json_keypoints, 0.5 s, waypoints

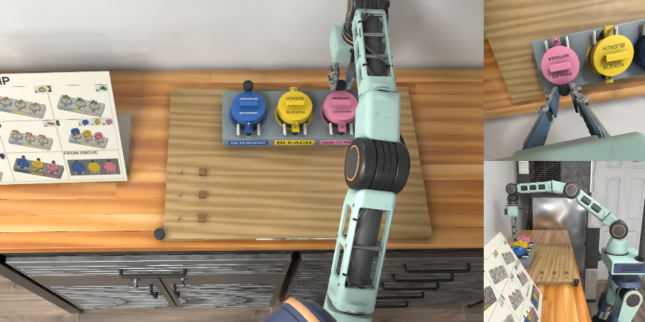R 665 -77 130, 0 0 -100, -9 100 0, 25. Base. Camera -56 187 1239, 42 -1 -91, -1 -100 1
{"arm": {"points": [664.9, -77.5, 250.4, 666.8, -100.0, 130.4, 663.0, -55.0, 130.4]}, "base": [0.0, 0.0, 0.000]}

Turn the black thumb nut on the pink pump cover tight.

{"arm": {"points": [663.8, -78.2, 251.5, 666.1, -105.9, 131.5, 661.6, -50.6, 131.5]}}
